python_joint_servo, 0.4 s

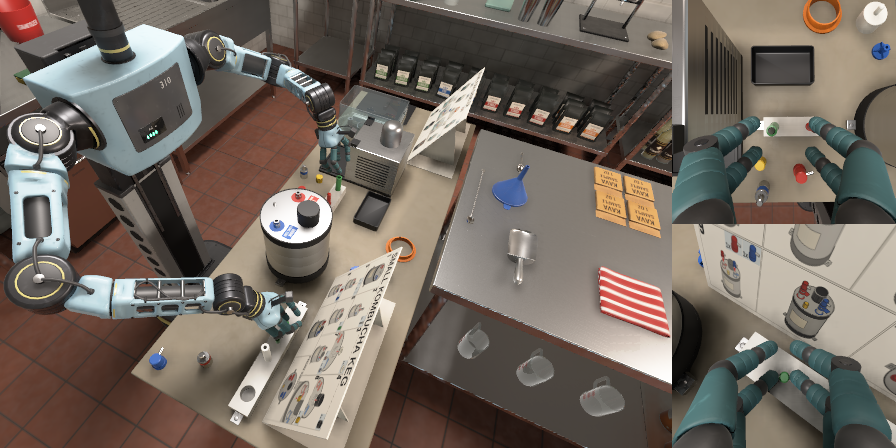R joints 59 50 -85 88 64 -35 100, 577 -192 837, 47 33 -82, 57 -82 0, 12, tips 18 -14 131, 19 14 131, -19 14 131, -19 -14 131. L joints 21 59 -24 119 -128 87 -54, 476 301 953, 34 0 -94, -1 -100 0, 50, tips 19 33 131, 19 -32 131, -19 -32 131, -19 32 131. Torso joints 744. Base. Camera 780 -489 1682, -22 59 -78, 90 42 7
right.servo_j([1.022, 0.876, -1.490, 1.539, 1.115, -0.613, 1.747])
right.gripper.move(0.012)
right.move_thumb(0.018, -0.014, 0.131)
right.move_index(0.019, 0.014, 0.131)
right.move_middle(-0.019, 0.014, 0.131)
right.move_ring(-0.019, -0.014, 0.131)
left.servo_j([0.365, 1.033, -0.417, 2.082, -2.225, 1.527, -0.936])
left.gripper.move(0.050)
left.move_thumb(0.019, 0.033, 0.131)
left.move_index(0.019, -0.032, 0.131)
left.move_middle(-0.019, -0.032, 0.131)
left.move_ring(-0.019, 0.032, 0.131)
torso.move(0.744)
base.move(0.000, 0.000, 0.000)

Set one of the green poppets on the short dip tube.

right.servo_j([1.022, 0.876, -1.490, 1.538, 1.115, -0.612, 1.747])
right.gripper.move(0.000)
right.move_thumb(0.018, -0.006, 0.131)
right.move_index(0.019, 0.006, 0.131)
right.move_middle(-0.019, 0.013, 0.131)
right.move_ring(-0.019, -0.013, 0.131)
left.move_index(0.019, -0.033, 0.131)
left.move_middle(-0.019, -0.033, 0.131)
left.move_ring(-0.019, 0.033, 0.131)
